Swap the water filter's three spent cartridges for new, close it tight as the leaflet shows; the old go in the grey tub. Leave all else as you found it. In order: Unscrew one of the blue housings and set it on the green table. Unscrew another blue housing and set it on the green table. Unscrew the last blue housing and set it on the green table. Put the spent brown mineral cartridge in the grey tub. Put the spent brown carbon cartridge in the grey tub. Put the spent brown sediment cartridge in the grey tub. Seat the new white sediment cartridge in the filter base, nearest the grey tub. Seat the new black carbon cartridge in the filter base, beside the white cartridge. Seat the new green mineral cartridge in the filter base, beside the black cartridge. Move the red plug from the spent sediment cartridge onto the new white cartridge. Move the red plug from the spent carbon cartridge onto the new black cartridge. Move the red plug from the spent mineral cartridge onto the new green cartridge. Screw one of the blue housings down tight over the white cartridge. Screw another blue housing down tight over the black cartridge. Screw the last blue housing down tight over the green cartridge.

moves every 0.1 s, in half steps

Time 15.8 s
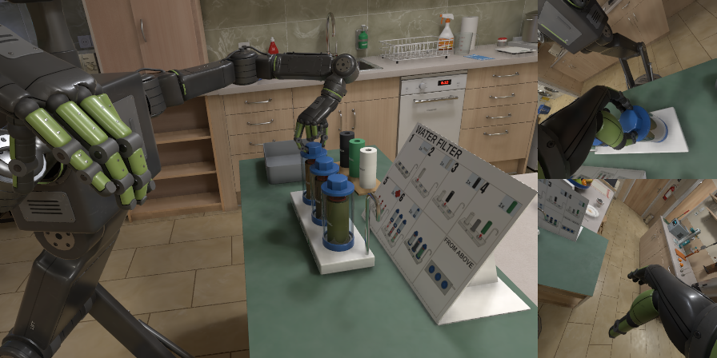C525 R455534327499600501598501481096t515488623i521606624m504606625r487607622l472604602e369523311 L522598510500600501587500549039t510482623i525429625m507427625r490460564l479461558e477545541

L497496500499408499500t506475495i498512497m499513496r500500497e449500551
L499496499499398499500t510476496r500500497l501500498
L499496499497396500500t511476495l500500498
L500496500497396500500i498513497r500500497l500500498
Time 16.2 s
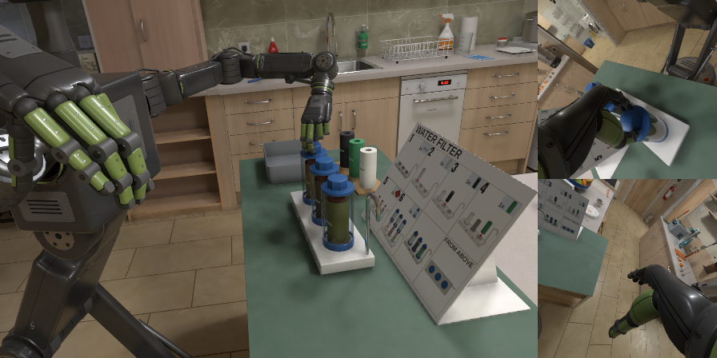C525 R455534327499600501598501480096t515488623i521606624m504606625r487607622l472604602e369523311 L522598509500600501530499595039t515482624i524428625m506427625r490460561l479460555e465546552

L499496501499398501500
L497496503500398500500t504476494m500512496r500499497l500499498
L497496503499400499500
L496496501499406499500
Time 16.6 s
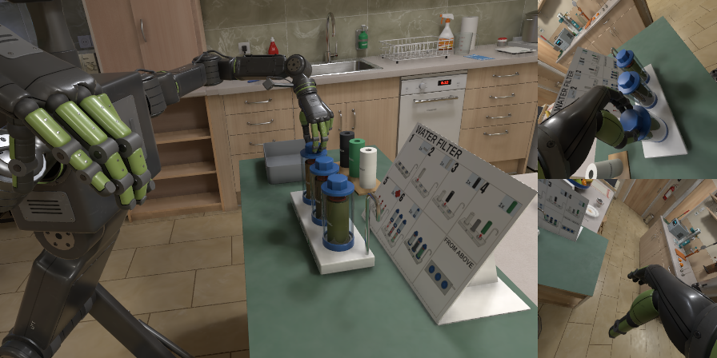C525 R455534327499600501598501480096t515488623i521606624m504606625r487607622l472604602e369523311 L522598509499600501456499590039t516481624i524428625m506427625r490459558l479459553e448548562

L496496501499412499500t502477495r499499498l500499498
L496496501499416499500
L496498501499418499500
L496498501500418500500r500498499
